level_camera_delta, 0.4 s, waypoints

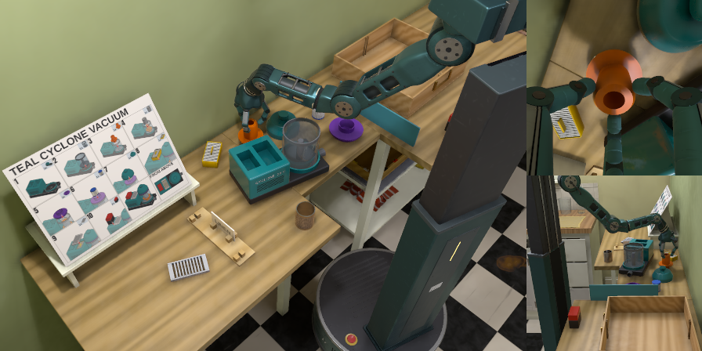R -46 1150 1248, 0 100 0, 71 0 -71, 49, tips 0 -33 152, 28 16 152, -28 16 152. Base. Camera 2096, 0 75 66, 100 0 0

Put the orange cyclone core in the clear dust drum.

R500496500500500500481t500513496i485491495m515491495 B500500500
